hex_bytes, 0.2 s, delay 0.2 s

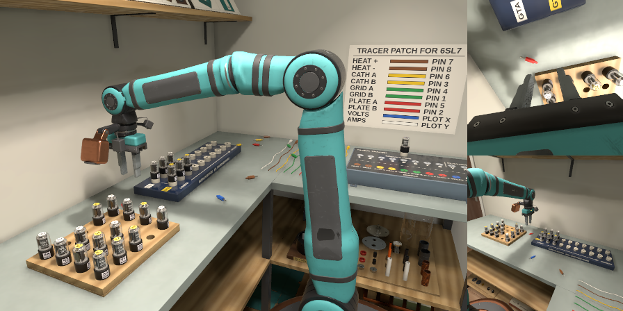R -323 381 970, 0 100 0, 91 0 -42, 42. Base. Camera 514, 0 33 95, 100 2 0

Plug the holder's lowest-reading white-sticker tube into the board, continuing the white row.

7137D28368008027C49EC800800800
